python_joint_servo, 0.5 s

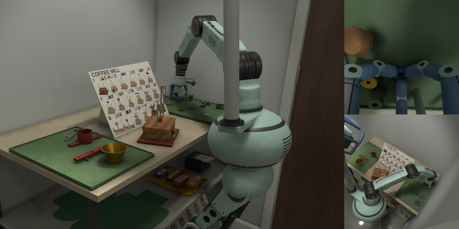R joints 35 58 67 6 49 -102, 500 -367 15, 0 1 -100, 44 90 1, 16, tips 0 -17 132, 13 7 132, -14 8 132. Torso joints 287. Base. Camera -533 1267 563, 52 -79 -32, -82 -56 6
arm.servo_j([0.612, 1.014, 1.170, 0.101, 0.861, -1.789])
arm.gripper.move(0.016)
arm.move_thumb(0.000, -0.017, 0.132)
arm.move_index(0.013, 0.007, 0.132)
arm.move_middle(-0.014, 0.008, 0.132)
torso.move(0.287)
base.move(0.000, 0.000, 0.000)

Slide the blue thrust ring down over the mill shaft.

arm.servo_j([0.619, 0.990, 1.176, 0.101, 0.880, -1.794])
arm.gripper.move(0.001)
arm.move_thumb(0.000, -0.014, 0.130)
arm.move_index(0.008, 0.005, 0.130)
arm.move_middle(-0.009, 0.006, 0.129)
